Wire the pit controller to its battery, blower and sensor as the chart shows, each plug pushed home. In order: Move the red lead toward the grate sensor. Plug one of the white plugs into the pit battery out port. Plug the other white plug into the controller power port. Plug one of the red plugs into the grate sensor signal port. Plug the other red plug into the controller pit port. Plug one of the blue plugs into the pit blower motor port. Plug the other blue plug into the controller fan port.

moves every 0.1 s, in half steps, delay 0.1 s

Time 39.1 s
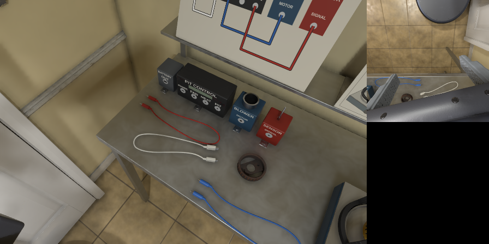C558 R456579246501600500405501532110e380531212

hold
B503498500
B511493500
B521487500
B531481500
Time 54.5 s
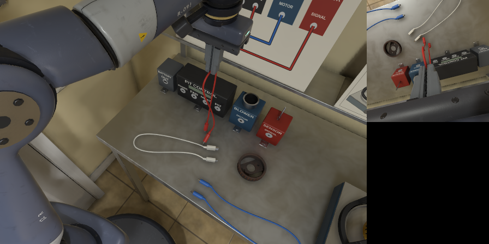C558 R515594339500600500418501558003e455539280

hold
hold
hold
hold
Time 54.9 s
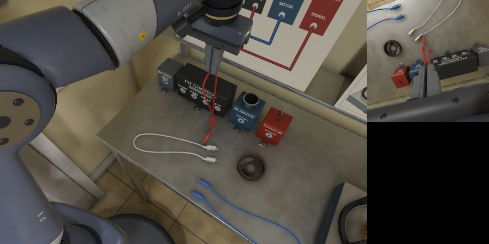C558 R515594339500600500418501558003e455539280

hold
hold
hold
hold
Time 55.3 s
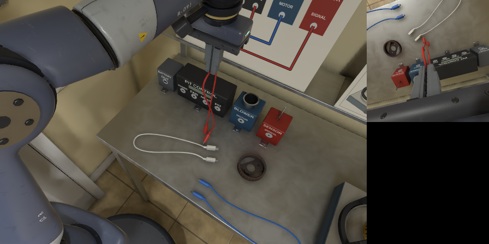C558 R515594339500600500418501558003e455539280

hold
hold
hold
hold
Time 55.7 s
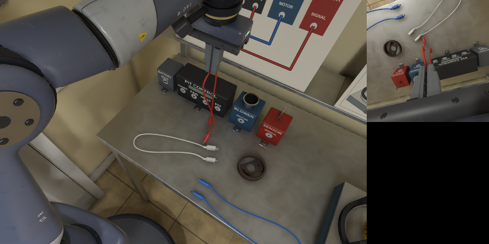C558 R515594339500600500418501558003e455539280

hold
hold
hold
hold
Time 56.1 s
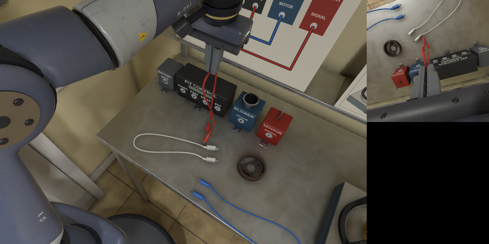C558 R515594339500600500418501558003e455539280

hold
hold
hold
hold
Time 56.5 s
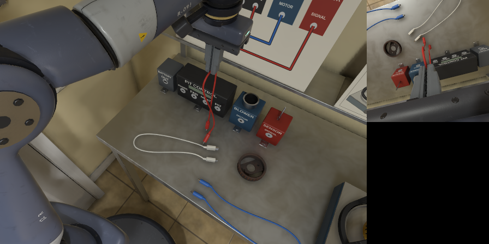C558 R515594339500600500418501558003e455539280

hold
hold
hold
hold
